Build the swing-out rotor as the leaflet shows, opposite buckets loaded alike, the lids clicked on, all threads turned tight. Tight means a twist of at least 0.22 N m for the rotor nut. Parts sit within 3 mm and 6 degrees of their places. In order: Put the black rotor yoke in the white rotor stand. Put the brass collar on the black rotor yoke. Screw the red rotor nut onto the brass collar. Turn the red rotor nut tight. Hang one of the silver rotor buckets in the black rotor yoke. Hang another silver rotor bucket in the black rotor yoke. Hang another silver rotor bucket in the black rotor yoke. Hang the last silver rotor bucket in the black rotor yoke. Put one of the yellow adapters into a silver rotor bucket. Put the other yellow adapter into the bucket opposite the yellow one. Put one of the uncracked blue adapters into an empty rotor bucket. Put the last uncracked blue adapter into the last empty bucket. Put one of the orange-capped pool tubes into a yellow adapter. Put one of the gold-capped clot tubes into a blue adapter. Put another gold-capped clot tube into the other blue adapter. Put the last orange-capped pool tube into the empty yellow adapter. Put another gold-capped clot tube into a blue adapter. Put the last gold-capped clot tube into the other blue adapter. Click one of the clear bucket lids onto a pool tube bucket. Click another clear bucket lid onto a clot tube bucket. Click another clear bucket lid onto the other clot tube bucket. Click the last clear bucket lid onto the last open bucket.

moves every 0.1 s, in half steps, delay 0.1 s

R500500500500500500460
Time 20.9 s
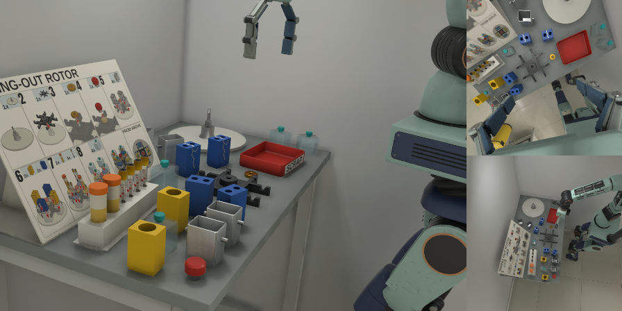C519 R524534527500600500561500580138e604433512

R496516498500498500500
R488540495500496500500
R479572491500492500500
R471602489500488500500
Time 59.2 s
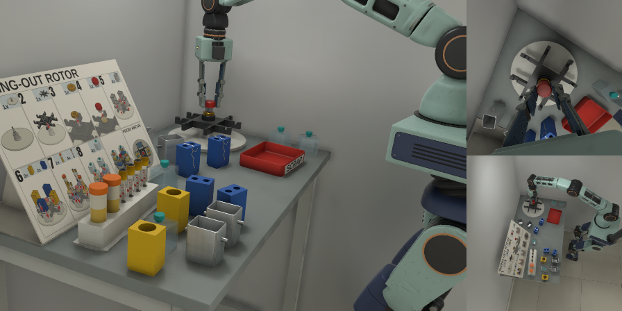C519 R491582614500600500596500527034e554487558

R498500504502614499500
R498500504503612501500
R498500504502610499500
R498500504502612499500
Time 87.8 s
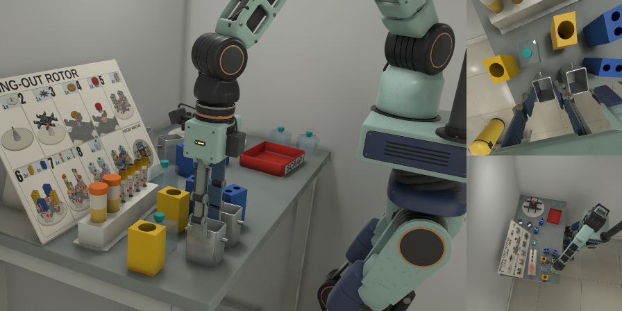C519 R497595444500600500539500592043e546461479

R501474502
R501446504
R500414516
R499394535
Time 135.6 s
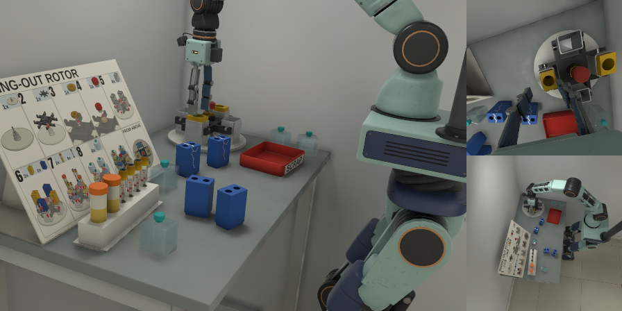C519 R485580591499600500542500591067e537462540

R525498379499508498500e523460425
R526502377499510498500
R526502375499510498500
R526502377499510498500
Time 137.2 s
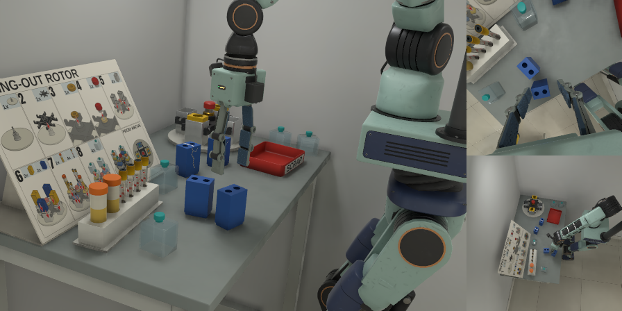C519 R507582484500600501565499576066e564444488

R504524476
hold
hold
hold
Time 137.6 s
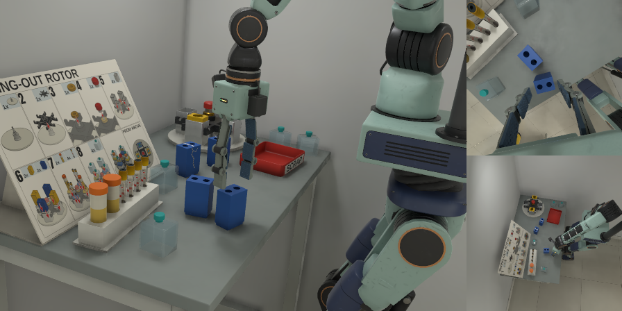C519 R508586479500600501566499575066e563447483

hold
R500516500498500501500
R500530500
R499530502498500499500
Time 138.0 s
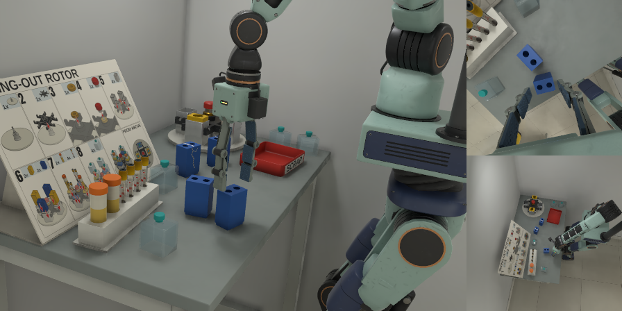C519 R509588479500600500566500575066e562447483

R500520500498500501473
R500510500
R502502499500500500500
hold
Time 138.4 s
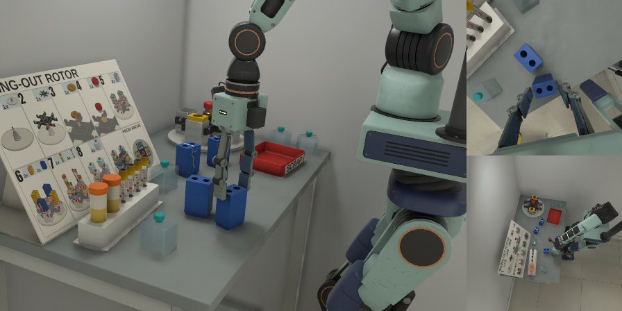C519 R509592479500600499566501575055e559449483

hold
hold
R501496502
R502480508
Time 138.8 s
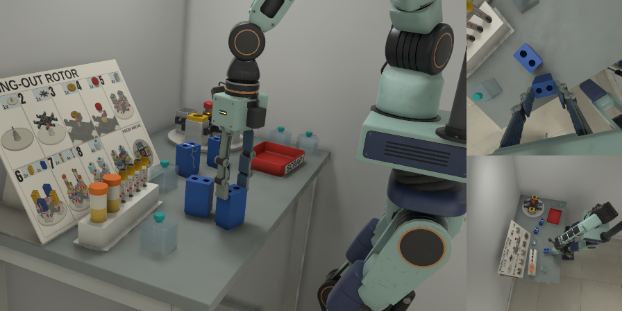C519 R509592479500600499566501575049e559449483

R506462521
R515458556500498500500
R525460591500494500500
R526462611499494498500
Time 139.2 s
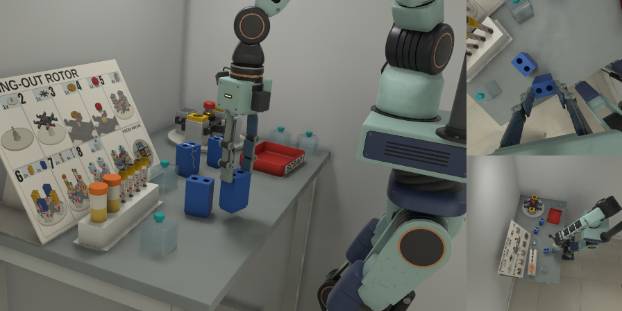C519 R511584488500600499565501576049e563445488

R524466616501494498500
R518468617502494499500
R515468620502494499500
R508468620504492499500e514490537
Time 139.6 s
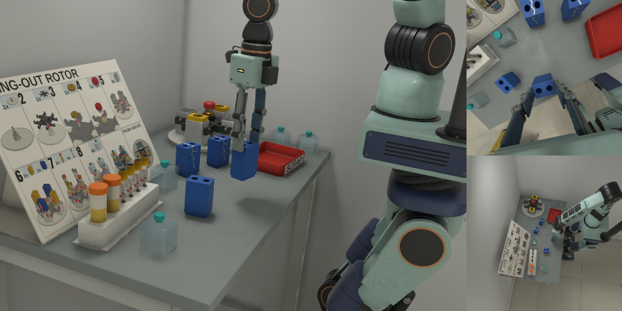C519 R516576513500600498562501579049e569438503

R502468622504492499500
R496466619502494499500
R489466619502494499500
R481466619502492499500
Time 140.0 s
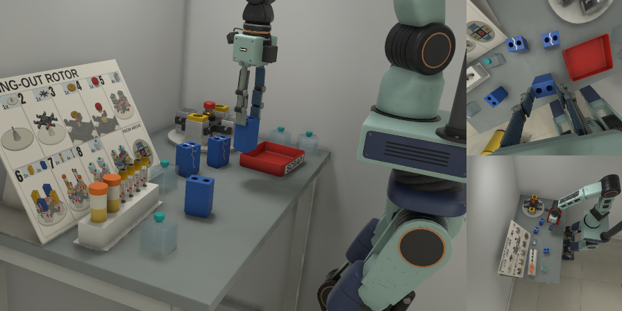C519 R516569540500600499557501582049e571436512

R476466617502492499500
R471466614502494499500
R465466613502494501500
R458470611502492501500
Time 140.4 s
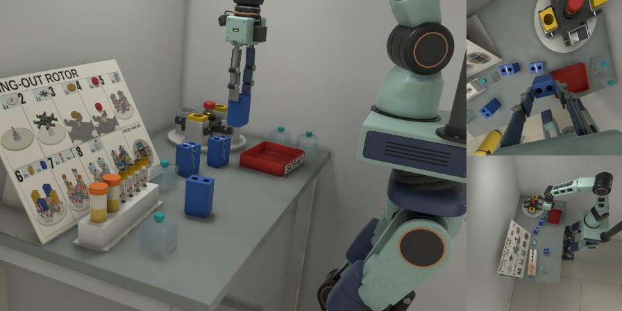C519 R510561565501600499553500585049e565438519

R452472611502492501500
R445474609502494499500e437542542
R440478606501494502500e437550549
R433486604501492502500
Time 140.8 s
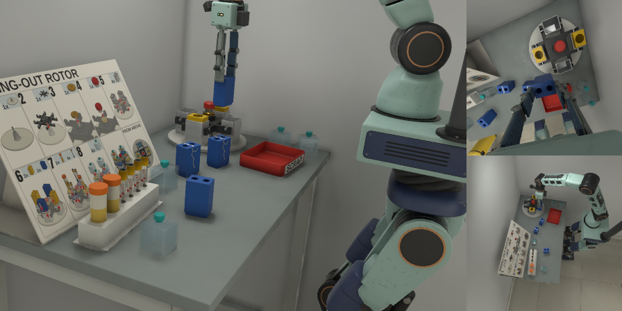C519 R499555590501600499548500588049e553446529

R431494602502492501500
R425506597502494501500
R424520592503494503500
R433542574503494503500
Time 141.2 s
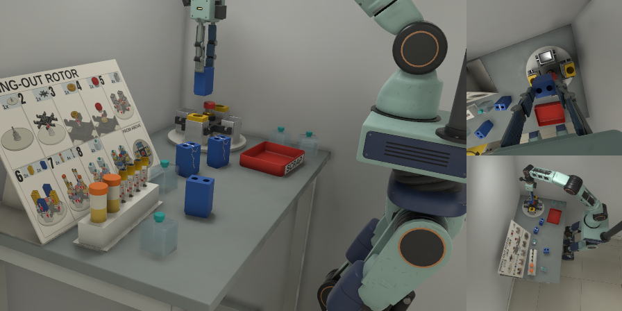C519 R484555612502600499543500590049e539462544

R446558554
R469554529
R486540510501500502500
R494518502
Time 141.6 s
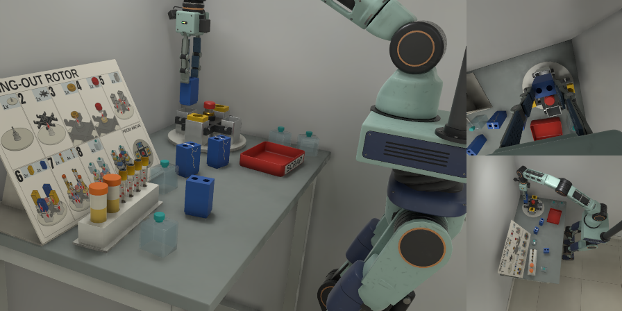C519 R475566622501600500541500591049e532479557

R498506501
hold
hold
R498504499
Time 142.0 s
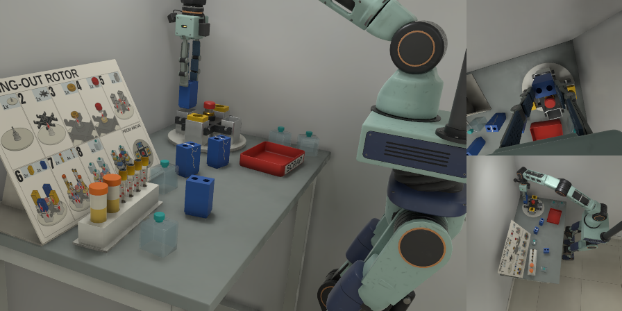C519 R475568622501600500541500591049e531480557

R496512499
R498520499
R500528500
R500542500
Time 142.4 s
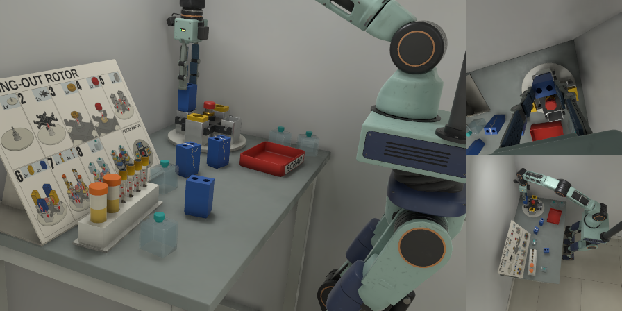C519 R474571622501600500541500591049e531482557

R500554500
R500556500
R500550500
R500536500
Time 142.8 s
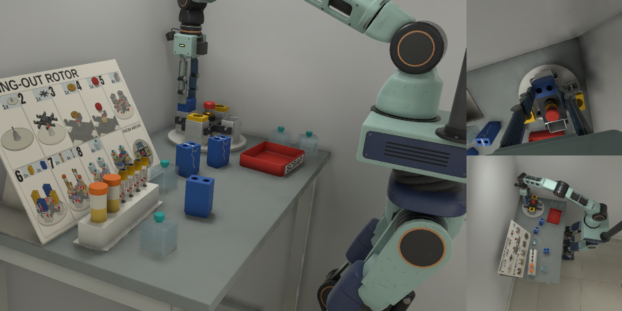C519 R474582622501600500541500591049e529486558

R500522500
R500508500
hold
hold
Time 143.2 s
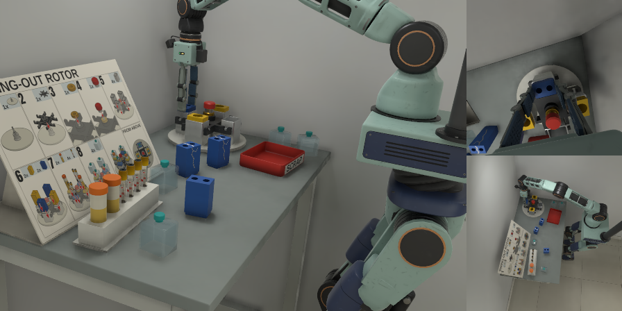C519 R474587622501600500541500591049e528488559

R500498500500500500510
hold
hold
hold
R500498500
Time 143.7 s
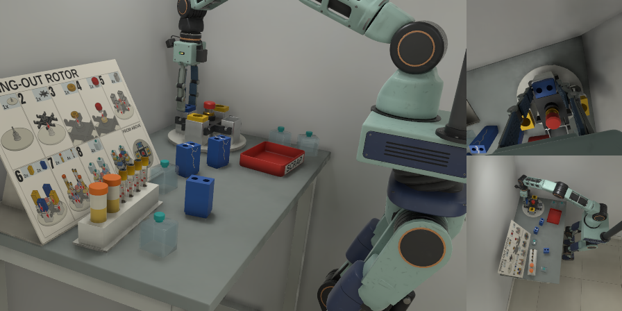C519 R474587622501600500541500591059e528488559

R500486500
R501470496500500500493
R505448474500498500500e504456468
R507436444
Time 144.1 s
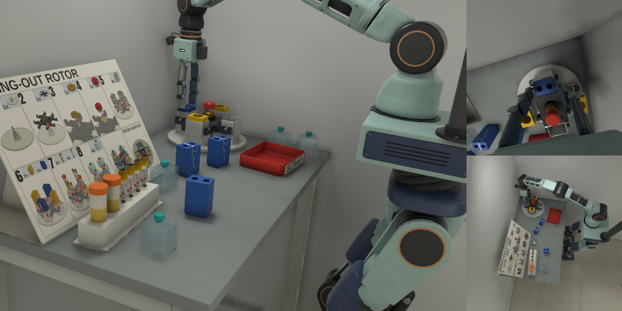C519 R474583621501600500541500591058e529486558

R510446410500496500500
R516470386500496500500
R515492375499496498500
R516502371499496498500
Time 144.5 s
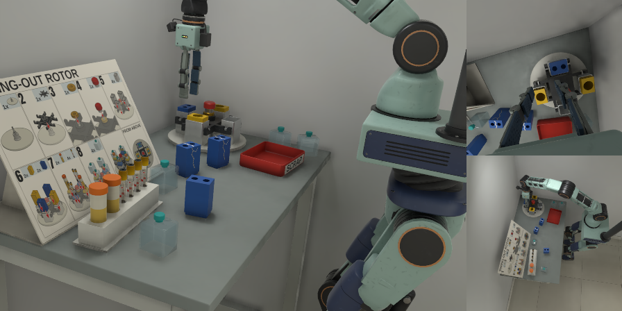C519 R477573604500600500539500592052e532469543

R517506375499496498500
R517508375499496498500e523462427
R517510373498496499500e524468429
R517510373498496499500
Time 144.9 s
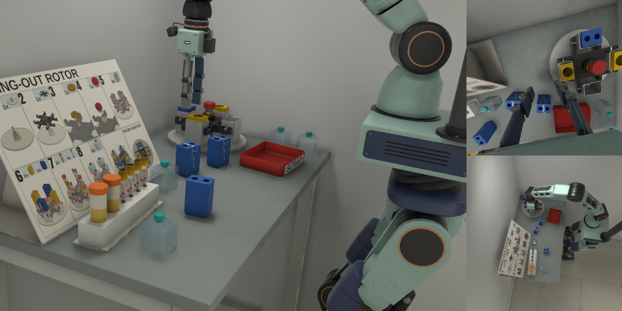C519 R480574575500600501536499593052e537458526

R517508373499494498500
R517508373499494498500
R517508373498496499500
R515508375498496501500
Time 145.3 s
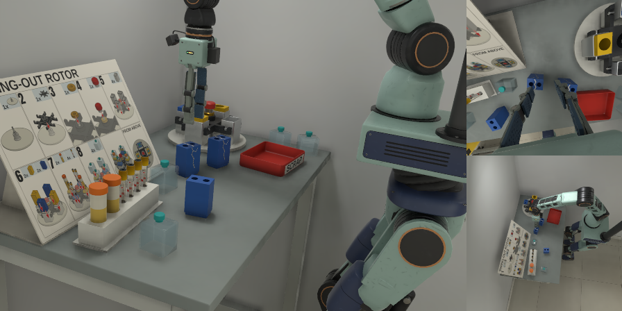C519 R484576547500600501532499595052e544452512

R515508373500496500500
R517510373499496498500
R515510375498494501500e522498444
R516510377498494501500
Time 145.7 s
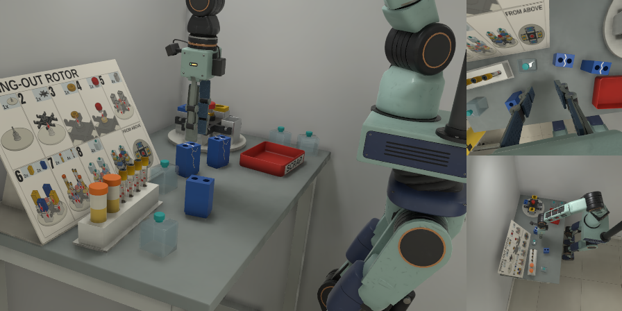C519 R488578519500600501529499596052e550449501

R516512379
R514520394499496498500
R508526431
R505530465
